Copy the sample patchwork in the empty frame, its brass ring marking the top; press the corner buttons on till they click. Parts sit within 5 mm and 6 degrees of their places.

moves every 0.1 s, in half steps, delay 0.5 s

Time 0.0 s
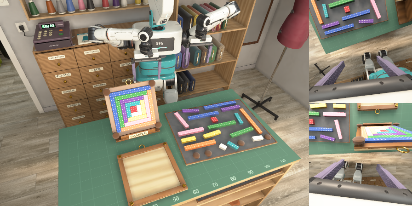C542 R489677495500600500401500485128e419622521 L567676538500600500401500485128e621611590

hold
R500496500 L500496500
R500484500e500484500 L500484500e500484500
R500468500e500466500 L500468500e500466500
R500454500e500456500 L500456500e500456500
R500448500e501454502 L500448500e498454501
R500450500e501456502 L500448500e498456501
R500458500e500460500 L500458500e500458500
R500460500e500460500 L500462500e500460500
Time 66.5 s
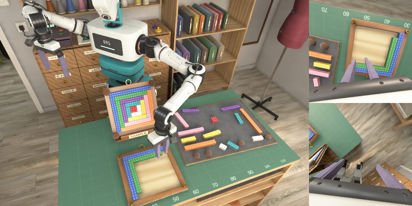C542 R374652472500600500412500548128e334596536 L511715393500600499422499437035e550641455

L590500564501474502500
L592500565501474502500e528474581
L591500563502474499500e521480578
L590500564502476499500e516482576
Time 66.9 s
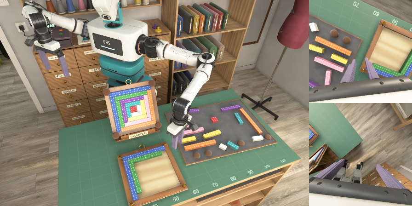C542 R374652472500600500412500548128e334596536 L529715406500600500435500424035e564636472

L590500564502476499500
L590500564500474500500
L591500566500474500500
L590500564502474499500e501490557
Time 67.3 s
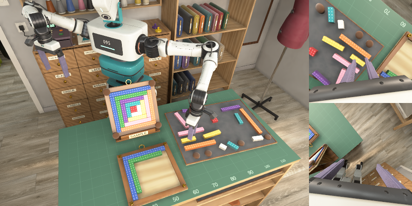C542 R374652473500600500412500548128e334596536 L551715422499600500453500412035e571630490

L590500564502474499500e499498551
L591500563500474500500e497496548
L591500563500474500500e496498541
L590504564502474499500e497504534
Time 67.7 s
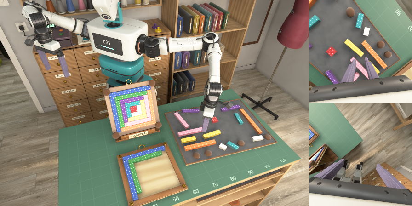C542 R374652472500600500412500548128e334596536 L568715434500600500469500405035e574625506

L587510563501474497500
L577520555499478498500
L562530543500482500500
L538534527502488499500
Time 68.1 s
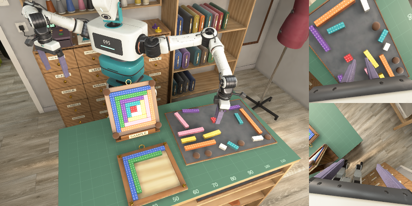C542 R374652472500600500412500548128e334596536 L588715448499600500488500401035e574624518

L518532511
L506518503
hold
hold
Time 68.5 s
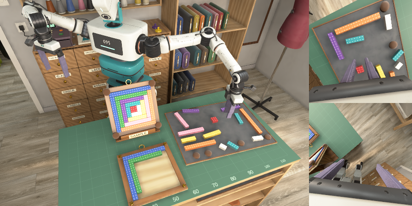C542 R374652473500600500412500548128e334596536 L609719463499600500509500400035e573625524

hold
L500500500 B500500501
B500500503
B500500505
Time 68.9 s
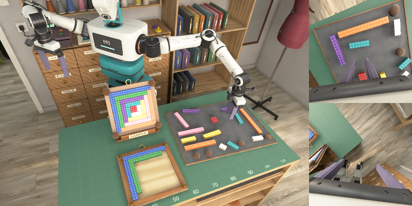C542 R374652472500600500412500548128e334596536 L612724466500600501512501401035e574628523

B500500508
B500500511
B500500513
B500500514
B500500515
B500500516
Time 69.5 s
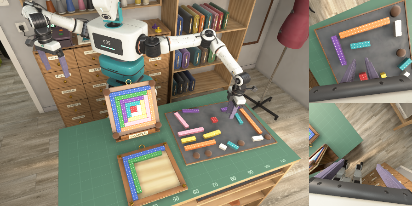C542 R374652472500600500412500547128e334596535 L613724467500600501513501401035e574628524

B500500517
B500500516
B500500515
B500500513
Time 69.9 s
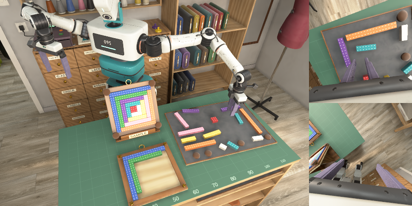C542 R377652469500600500410500544128e335596530 L616724473500600501517501401035e575628529

B500500512
B500500510
B500500507
B500500504
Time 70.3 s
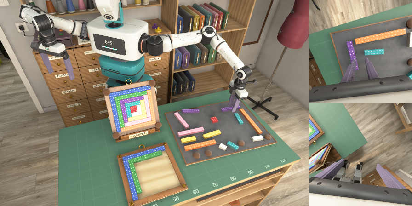C542 R382652466500600500408500540128e336596524 L620724482500600500522500402035e576628535

hold
hold
L500502500
L496510500
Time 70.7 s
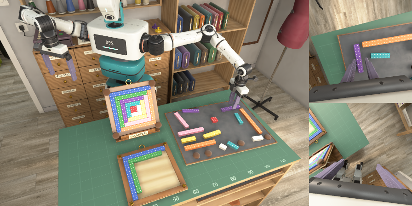C542 R385652463500600500407500536128e337596520 L622724488500600500525500403035e576628540

L494520501
L496522500
L500520500
L501516502
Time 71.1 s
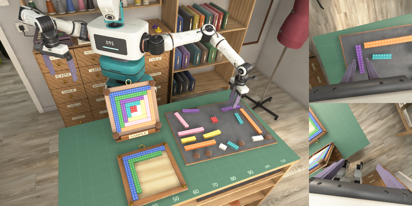C542 R385652463500600500407500535128e337596519 L623724489500600500526500403035e576628541

L500510500
hold
L500502500
L500500500500500500465
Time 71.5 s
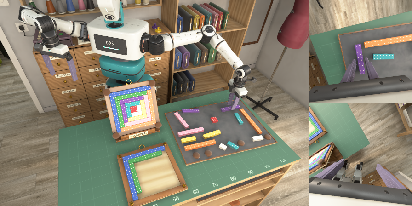C542 R385652463500600500407500535128e337596519 L622728489500600500526501403035e576629540

L500500500
hold
hold
hold
hold
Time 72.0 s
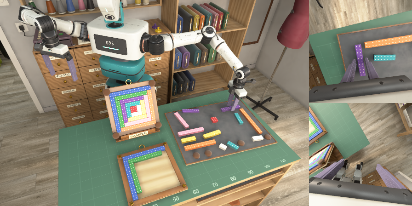C542 R385652463500600500407500535128e337596519 L622730489500600501526501403035e577630540

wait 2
L500482500497500499500
L495462496
L474450483
L450452464500498500500e496472505
L431464447e498476497
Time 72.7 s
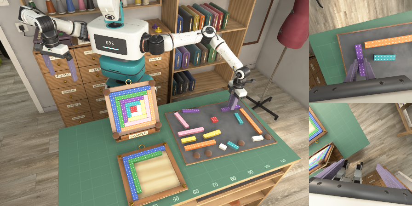C542 R385652463500600500407500535128e337596519 L622730489500600501526501403023e577630540

L419480438501498502500e501482486
L414492434e505490476
L413498432e507492468
L411500433e509496463
